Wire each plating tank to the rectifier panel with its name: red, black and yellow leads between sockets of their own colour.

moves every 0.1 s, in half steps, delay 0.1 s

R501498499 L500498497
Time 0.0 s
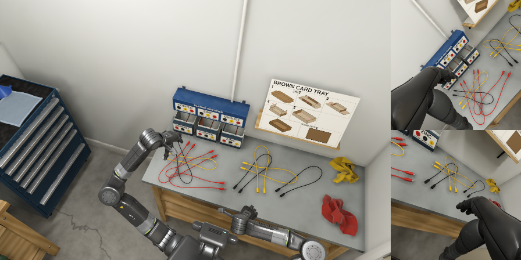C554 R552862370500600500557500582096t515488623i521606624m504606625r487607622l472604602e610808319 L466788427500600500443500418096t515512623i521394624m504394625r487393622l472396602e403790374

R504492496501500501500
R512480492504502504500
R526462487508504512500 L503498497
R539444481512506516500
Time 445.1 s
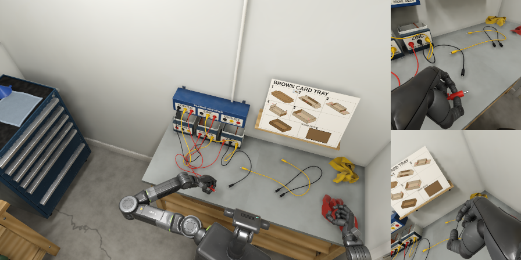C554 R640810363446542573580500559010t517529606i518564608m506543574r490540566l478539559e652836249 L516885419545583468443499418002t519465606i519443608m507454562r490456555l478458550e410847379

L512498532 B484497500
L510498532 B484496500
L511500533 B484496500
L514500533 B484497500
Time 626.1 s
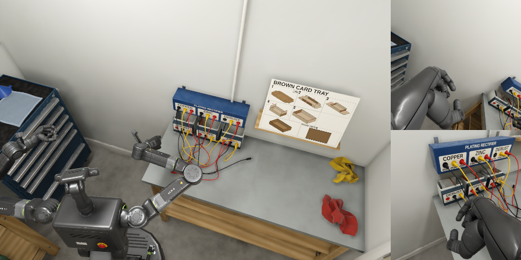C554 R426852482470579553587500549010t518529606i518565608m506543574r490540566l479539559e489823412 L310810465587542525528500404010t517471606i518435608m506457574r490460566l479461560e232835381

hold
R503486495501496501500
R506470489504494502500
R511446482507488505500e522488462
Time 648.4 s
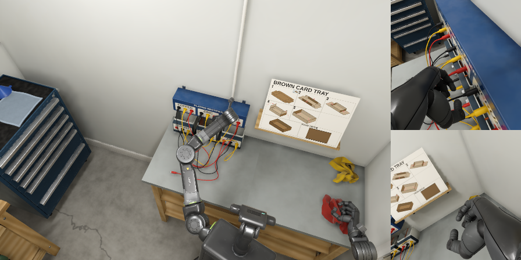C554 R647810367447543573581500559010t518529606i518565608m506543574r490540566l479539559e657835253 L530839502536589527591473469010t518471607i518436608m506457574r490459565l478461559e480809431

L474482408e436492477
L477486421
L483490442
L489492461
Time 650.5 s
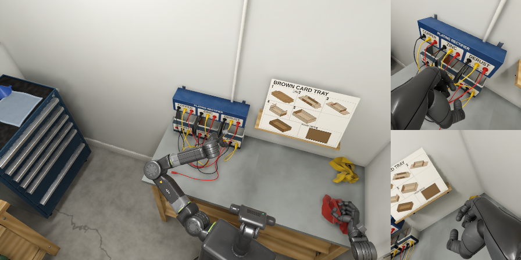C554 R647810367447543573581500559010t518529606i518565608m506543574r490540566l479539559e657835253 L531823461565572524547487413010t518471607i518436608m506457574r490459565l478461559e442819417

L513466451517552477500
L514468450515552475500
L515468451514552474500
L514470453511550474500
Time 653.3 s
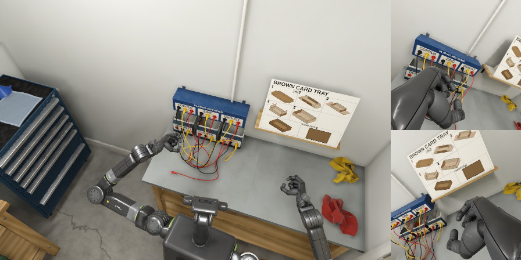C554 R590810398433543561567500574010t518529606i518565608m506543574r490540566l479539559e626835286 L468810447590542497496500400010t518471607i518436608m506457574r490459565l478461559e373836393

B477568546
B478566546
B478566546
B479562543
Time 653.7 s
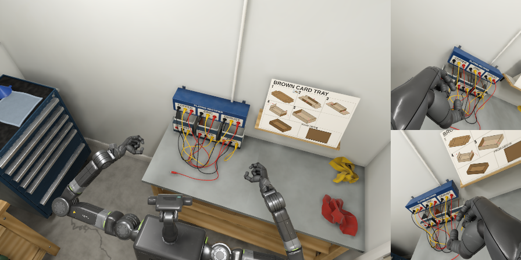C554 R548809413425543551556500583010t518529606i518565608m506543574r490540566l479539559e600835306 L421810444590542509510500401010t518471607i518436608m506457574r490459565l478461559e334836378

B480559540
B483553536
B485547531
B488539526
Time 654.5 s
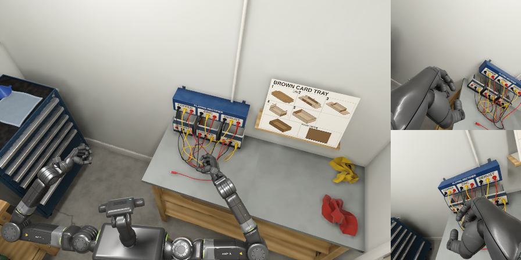C554 R494809422418543538542500591010t518529606i518565608m506543574r490540566l479539559e561835327 L363809431587542524527500404010t518471607i518436608m506457574r490459565l478461559e286836349

hold
hold
hold
hold
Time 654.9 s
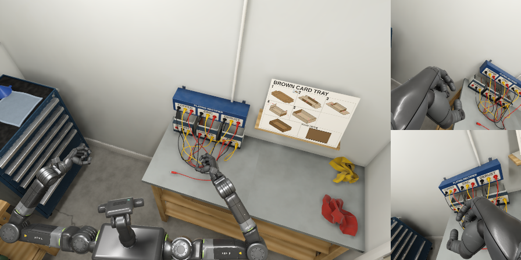C554 R494810422418543537541500591010t518529606i518565608m506543574r490540566l479539559e559835328 L363809431587543524527500404010t518471607i518436608m506457574r490459565l478461559e284836348

hold
hold
hold
hold
R494510505499498499500
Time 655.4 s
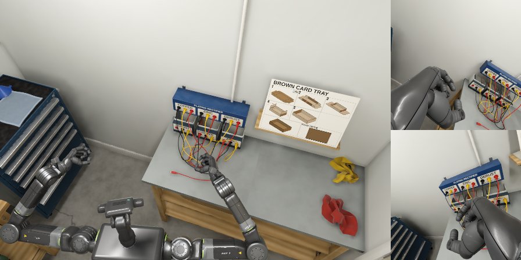C554 R493809422418543537541500591010t518529606i518565608m506543574r490540566l479539559e559835328 L362809431587542525527500404010t518471607i518436608m506457574r490459565l478461559e284836347

R485524511497498494500
R473548521495496488500
R462566529494494484500
R448590541491490478500
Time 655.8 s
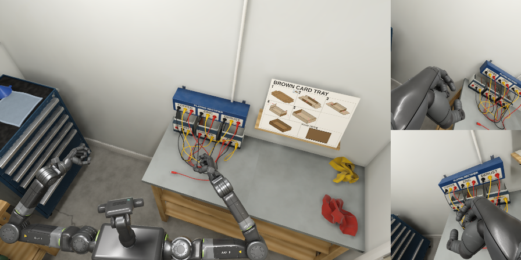C554 R491814424419546535540500592010t518529606i518565608m506543574r490540566l479539559e559835330 L362809431587542525527500404010t518471607i518436608m506457574r490459565l478461559e284836347

R439604546490490474500
R435614550489490472500
R434616549490490471500
R435618550490490471500e478498592
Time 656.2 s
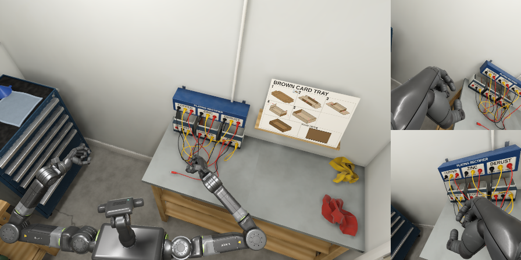C554 R480834432425561527534500594010t518529606i518565608m506543574r490540566l479539559e558834342 L362809431587542525527500404010t518471607i518436608m506457574r490459565l478461559e284836347

R434616549492490470500e472496595
R436614549493490471500
R435616547493488471500
R439620546494490473500
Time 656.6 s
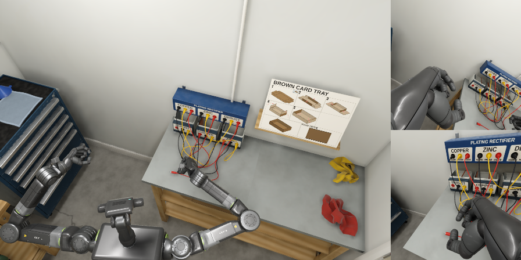C554 R468857441437576517526500596010t518529606i518565608m506543574r490540566l479539559e553834360 L362809431587542525527500404010t518471607i518436608m506457574r490459565l478461559e284835347

R445616541494492476500
R463606528497494481500e460530560
R479592513e473528535
R493566504502498496500
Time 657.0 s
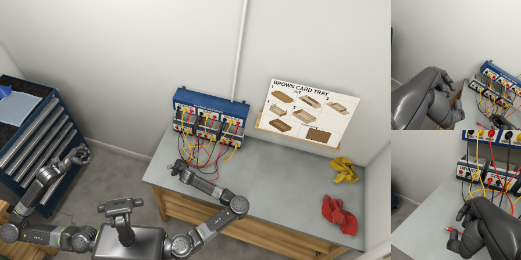C554 R458881449449586510520501598010t518529606i518565608m506543574r490540566l479539559e544840377 L362810431587542525527499404010t518471607i518436608m506457574r490459565l478461559e284836347

R500544500
R501520499500500500500
hold
hold
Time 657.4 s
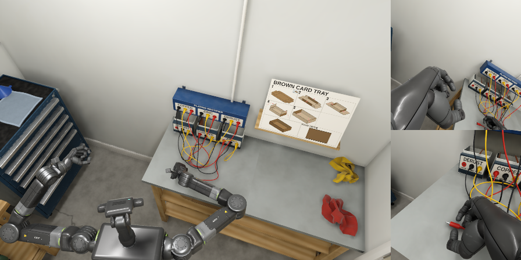C554 R457891450451587510519500598010t518529606i518565608m506543574r490540566l479539559e542844378 L362810431587542525527500404010t518471607i518436608m506457574r490459565l478461559e284836347

hold
hold
hold
R501496499
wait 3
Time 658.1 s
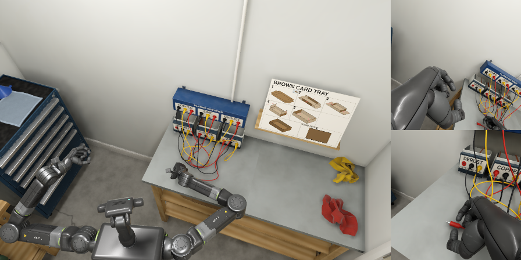C554 R456891450451587509519500598010t518529606i518565608m506543574r490540566l479539559e542844378 L362810431587542525527500404010t518471607i518436608m506457574r490459565l478461559e284836347

R504506504e501512504 Le501510510
R505516512
R506532522500502500500
R504534526
R505538520
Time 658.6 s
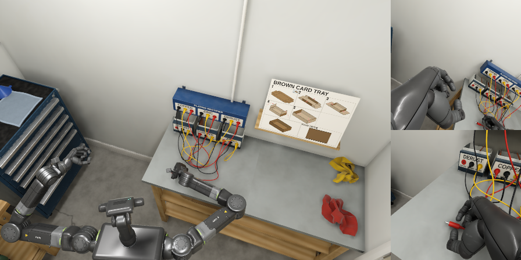C554 R457894453451587510520500598010t518529606i518565608m506543574r490540566l479539559e542846380 L362810431587542525527499404010t518471607i518436608m506457574r490459565l478461559e284837349

R505532512
R501526504
R500522500
R501518499
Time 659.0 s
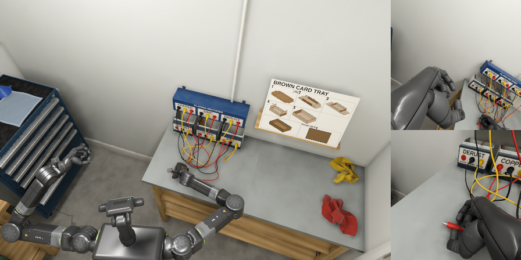C554 R458901456451587510520500598010t518529606i518565608m506543574r490540566l479539559e541850381 L362810431587542525527500404010t518471607i518436608m506457574r490459565l478461559e284837348

R503514497
hold
hold
hold
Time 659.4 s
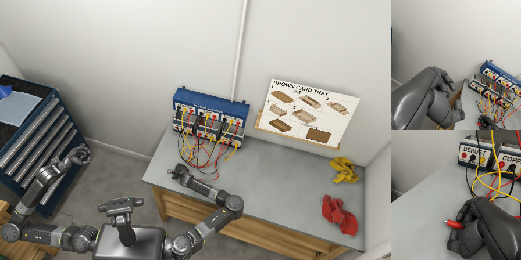C554 R458903456451587510520500598010t518530606i518564607m506543574r490540566l479539559e540851381 L362810431587542525527500404010t518471607i518436608m506457574r490459565l478461559e284837348

Rt500500501
Rt499502501i500498501
Rt500504501i501496501
Ri501495500
R501506499t499504500i500495500
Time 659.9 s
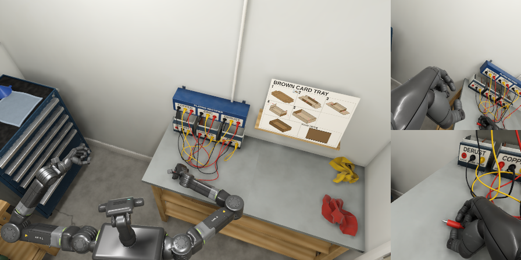C554 R458903456451587510520500598006t518532607i518562608m506543574r490540566l479539559e540851381 L362810431587542525527500404010t518471607i518436608m506457574r490459565l478461559e284837348

Ri500495500
Rt499502500i500495500
Rt499499499i500498499
Rt500504497i501495497m500500498r500500498l500501499
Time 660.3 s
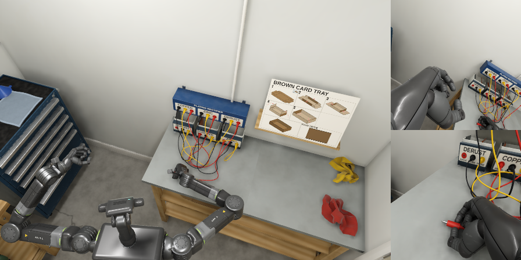C554 R458903456451587510520500598002t518533607i518558608m506543574r490540566l479539559e540851381 L362810431587542525527500404010t518471607i518436608m506457574r490459565l478461559e284837348

Rt501509495i502492495m500500497r500500497l501500497
Rt501510495i502491495m500500497
R503502497t501510496i502490496m500500497r500500497l501501497
R501494499t500510496m500500497r500500497l501501497
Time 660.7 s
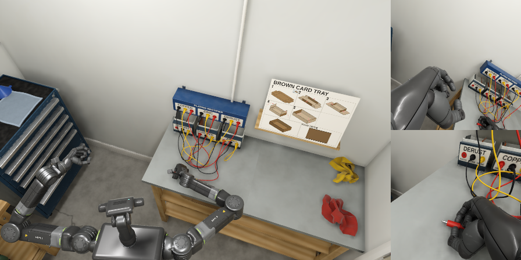C554 R458904456451587510520500598001t519535605i519557607m506543571r490540563l479539556e540851381 L362810431587542525527500404010t518471607i518436608m506457574r490459565l478461559e284837348

R500486497m500500497
R500476497t500509496i500491495m500500497r500500497l500500498
R501466499500502500500t500505497i499495497m500500497l500500498e503480500
R501454499501506501500t501504498i500496498m500500497r500501497e503476500
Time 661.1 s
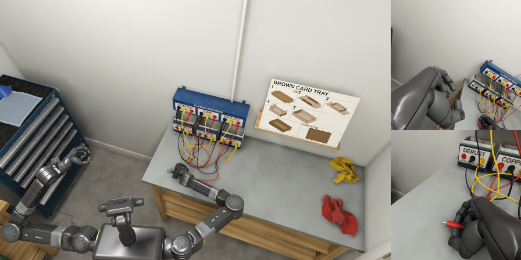C554 R458901456451587510520500598000t518535606i519557608m506543567r490540560l479540554e540850381 L362810431587542525527499404010t518471607i518436608m506457574r490459565l478461559e284837348

R500442497503512506500i501496498m500500497l500501498e504476499
R500426497502520511500m500501498r500501498
R500414497503528516500m500501498r500501498
R501406499506534516500
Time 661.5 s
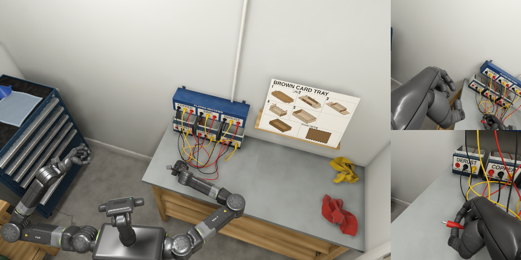C554 R457889456448584516530500595001t518534606i519557608m506544564r490541557l479541551e541846381 L362810431587542525527499404010t518471607i518436608m506457574r490459565l478461559e284837349

R502408496508534517500m500501499r499501499l500501499
R500412497509532516500e495474507
R500422497508530515500e491472511
R499438499507524510500
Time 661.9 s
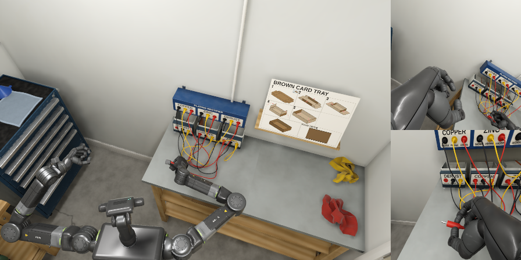C554 R457872456445577532551500586002t518534606i519557608m506545562r490542556l478542551e541842381 L362810431587542525527500404010t518471607i518436608m506457574r490459565l478461559e284837349

R499458499504516507500
R501478499
hold
hold
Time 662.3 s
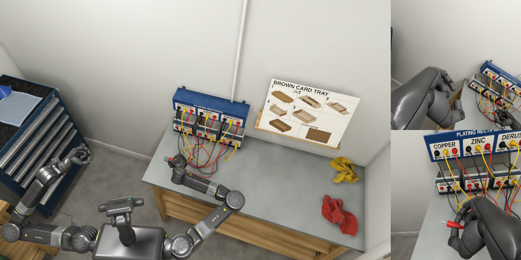C554 R457864456445574540559500581002t518534606i519557608m506545562r490542556l478542551e539839383 L362810431587542525527499404010t518471607i518436608m506457574r490459565l478461559e284837349

hold
R501498499
hold
B504505497
B510514491
B517525484
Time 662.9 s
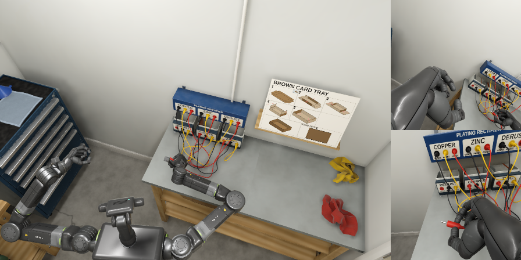C554 R457864456445573540559500581002t518534606i519557608m506545562r490542556l478542551e539839383 L362809432587543524527500404010t518471607i518436608m506457574r490459565l478461559e284837349

B524535478
B530543474
B534549470
B537552468
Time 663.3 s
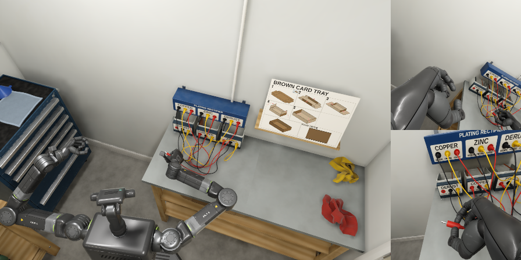C554 R451864466448574543564500577002t518534606i519557608m506545562r490542556l478542551e530839387 L355809448589542518520500402010t518471607i518436608m506457574r490459565l478461559e273837368

B539553466
B539553466
B536550468
B533546471
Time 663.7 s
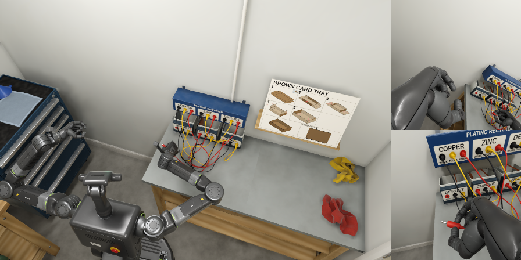C554 R445864481453574548572500570002t518534606i519557608m506545562r490542556l478542551e515839393 L347810473590542509510499401010t518471607i518436608m506457574r490459565l478461559e258837400

B527539476
B521531481
B515522486
B508511493
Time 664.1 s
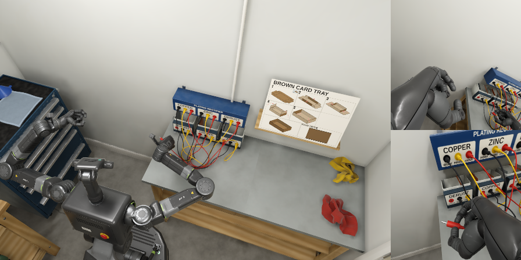C554 R441864491456574551576500565002t518534606i519557608m506545562r490542556l478542551e504839399 L342810490591542503504499400010t518471607i518436608m506457574r490459565l478461559e248837426

hold
hold
hold
hold
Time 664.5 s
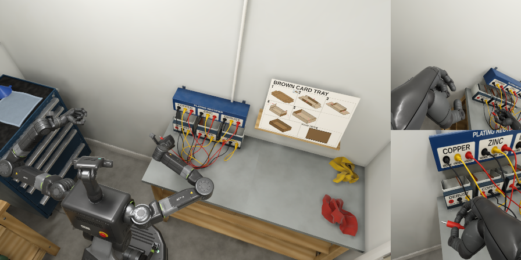C554 R441864492456573552577500564002t518534606i519557608m506545562r490542556l478542551e503839400 L343809490590543503503500400010t518471607i518436608m506457574r490459565l478461559e247837430

hold
hold
hold
hold
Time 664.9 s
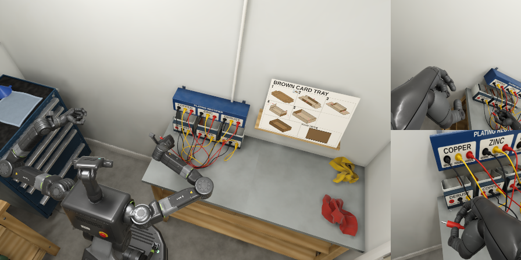C554 R441864492456574552577500564002t518534606i519557608m506545562r490542556l478542551e503839401 L342810491591542503503499400010t518471607i518436608m506457574r490459565l478461559e247837430

R499502496499506501500t502505498i501495497r500501500
R497506494497514500500t502506497i501493496
R493514493493524501500
R490520492491534502500t501508497i501492496
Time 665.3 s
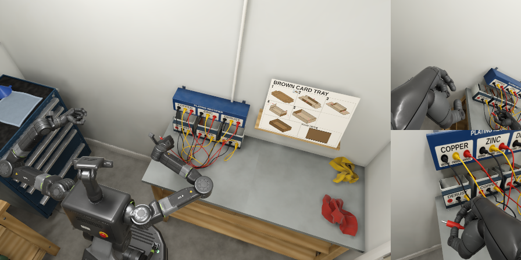C554 R440865492459574553580501560002t519534606i519557607m506545562r490543556l478542550e502839402 L342810491591542503503499400010t518471607i518436608m506457574r490459565l478461559e247837430

R488526492488544505500
R486532494486552505500e449500572
R490536504486558505500e441502578
R496540520486558505500t501510495i502490494e434510576
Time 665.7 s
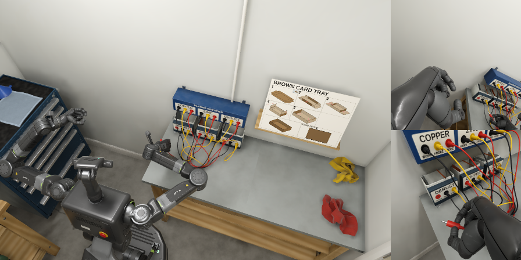C554 R439871491473578557594508533002t519534606i519557608m506545562r490543556l478542550e495840413 L342810491591542503503500400010t518471607i518436608m506457574r490459565l478461559e247837430

R508548544486558505500t501512494i502489493e430520571
R519552566487556504500t501511495i502490494e426522567
R530554581489552502500t501507497i501493496r500501499e425522560
R536550586490546501500t501509496i502491495e425520554
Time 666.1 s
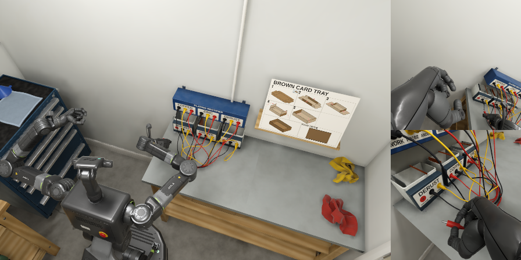C554 R441881501493583556599512494001t519535606i519557607m506545562r490543556l478542550e482842427 L342810491591542503503499400010t518471607i518436608m506457574r490459565l478461559e247837430

R540540580493538501500t501511495i502489494e434514543
R542532567493528501500t502513494i503488493
R542522556496520501500t502514493i503487492
R543516548499514501500t502516491i503485490
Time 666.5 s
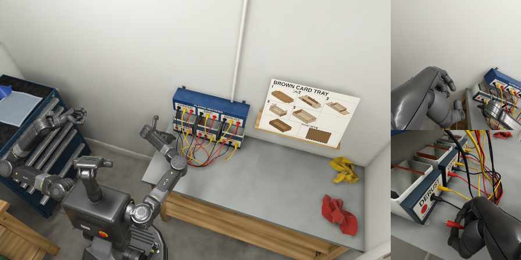C554 R449889516506586551594512469001t519535606i518557608m506545562r490543555l478542550e469846436 L342810491591542503503499400010t518471607i518436608m506457574r490459565l478461559e247837430

R535512536500510500500t502517491
R526508525500508500500
R514502512t502515492i503485491
R505498503t500511494i501488494
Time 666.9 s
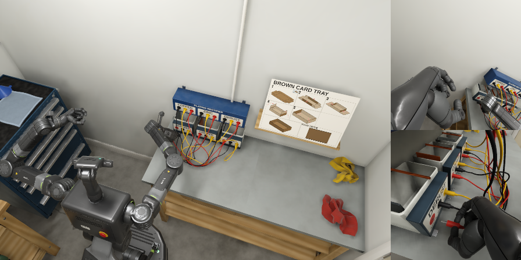C554 R455892523509587549592512462001t519535606i519557608m506545562r490543555l478542550e463847439 L342810491591542503503500400010t518471607i518436608m506457574r490459565l478461559e247837430

Rt499508496i501491496
R501498499t500508496
hold
hold
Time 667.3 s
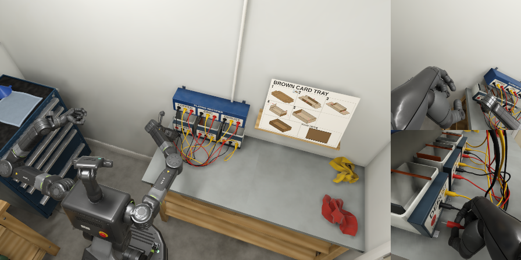C554 R455892523509586549592512462001t518535606i518557608m506545562r490543555l478542550e463847439 L342810491591542503503500400010t518471607i518436608m506457574r490459565l478461559e247837430

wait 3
R503498503
R505496509
R504496513501502501500
R505496514
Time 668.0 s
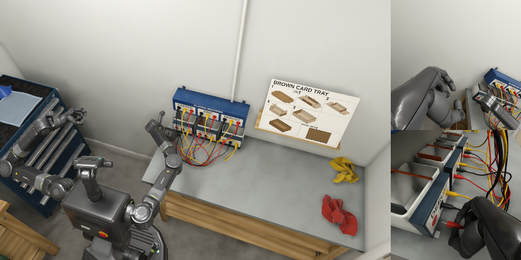C554 R456892524509586549592512462001t518535606i518557608m506545562r490543555l478542550e462847440 L342810491591542503503499400010t518471607i518436608m506457574r490459565l478461559e247837430

R505498512
R505496512
R505496512
R505496509
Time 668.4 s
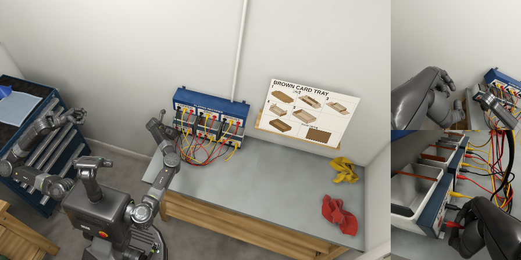C554 R456892527509586550592512462001t518535607i518557608m506545562r490543555l478542550e459847441 L342810491591542503503499400010t518471607i518436608m506457574r490459565l478461559e247837430

R504498504
Rt501509496i502490495
Rt501511495i502489494
Rt502513493i503487492 L501498499
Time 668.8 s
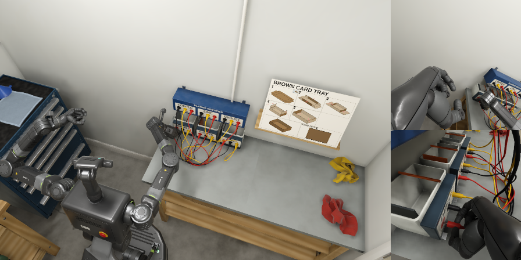C554 R457892528509586550592512462001t517535606i518557608m506545562r490543555l478542550e458847441 L342810491591542503503500400010t518471607i518436608m506457574r490459565l478461559e247837430

Rt502514492i503486491
Rt504521487i505480486r500500501l500500501
Rt504524484i505478483
R501498501
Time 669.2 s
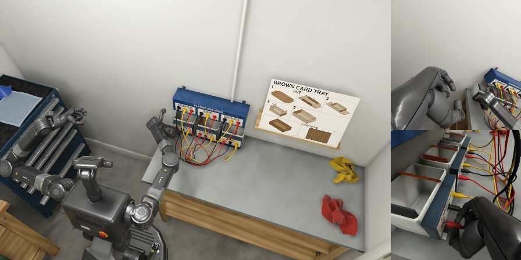C554 R457892528509586550592512462001t517535606i518557608m506545562r490543556l478542550e458847441 L342810491591542503503500400010t518471607i518436608m506457574r490459565l478461559e247837430

R503500503r500500499
R504498507i505477483r500500499
R505498512
R508498515
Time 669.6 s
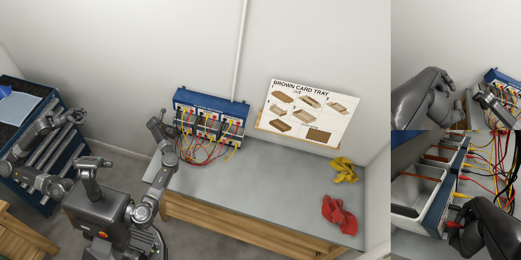C554 R457892529509586550592512462001t517535606i519557608m506545562r490543556l478542551e457847442 L342810491591542503503500400010t518471607i518436608m506457574r490459565l478461559e247837430

R509498516
R510498520
R511500525
R514500525
